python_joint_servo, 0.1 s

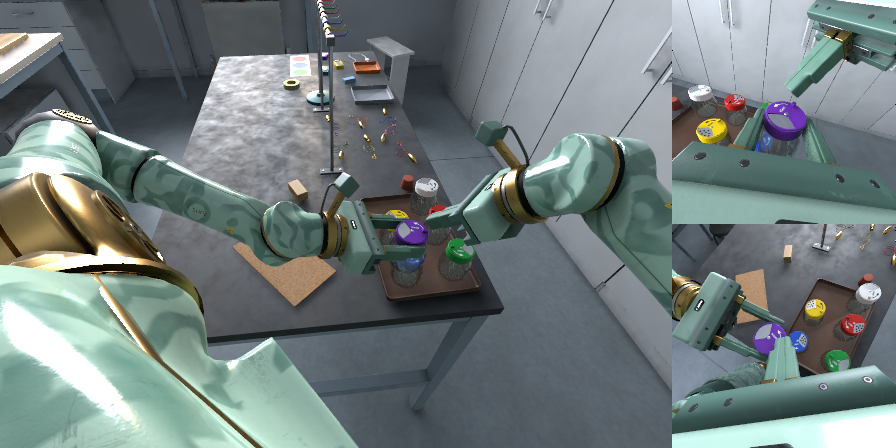R joints 77 -6 -71 70 -120 78 -50, 463 212 222, -6 64 -76, 99 10 0, 0. L joints 17 79 -50 135 -27 -32 -76, 434 235 185, 84 -46 -29, -48 -87 -2, 51. Torso joints 346. Camera 117 60 582, 46 51 -73, 74 -67 0
right.servo_j([1.345, -0.109, -1.231, 1.223, -2.103, 1.359, -0.868])
right.gripper.move(0.000)
left.servo_j([0.297, 1.384, -0.874, 2.363, -0.473, -0.550, -1.328])
left.gripper.move(0.051)
torso.move(0.346)

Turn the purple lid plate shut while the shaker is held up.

right.servo_j([1.372, -0.121, -1.226, 1.206, -2.089, 1.377, -0.874])
left.servo_j([0.168, 1.476, -0.829, 2.373, -0.667, -0.615, -1.078])
left.gripper.move(0.040)
